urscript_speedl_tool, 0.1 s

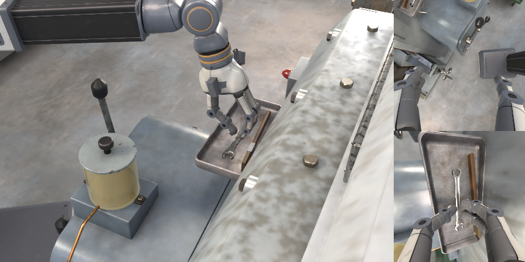R 74 635 726, 28 95 -14, 85 -31 -43, 7, tips 0 -13 146, 12 11 146, -12 11 146. L -172 474 1071, 13 95 -28, -99 13 -4, 126, tips 0 75 145, 12 -74 147, -12 -74 147. Camera 1693, -1 66 75, 100 1 0

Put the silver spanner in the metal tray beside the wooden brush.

speedl(in_tool([-0.003, -0.034, -0.135, 0.00, 0.00, 0.00]), a=5) # right
rq_move(240) # right
set_thumb([0.000, 0.000, 0.000]) # right
set_index([0.000, 0.000, 0.000]) # right
set_middle([0.000, 0.000, 0.000]) # right
speedl(in_tool([0.000, 0.000, 0.000, 0.00, 0.00, 0.00]), a=5) # left
rq_move(0) # left
set_thumb([0.000, 0.000, 0.000]) # left
set_index([0.000, 0.000, 0.000]) # left
set_middle([0.000, 0.000, 0.000]) # left
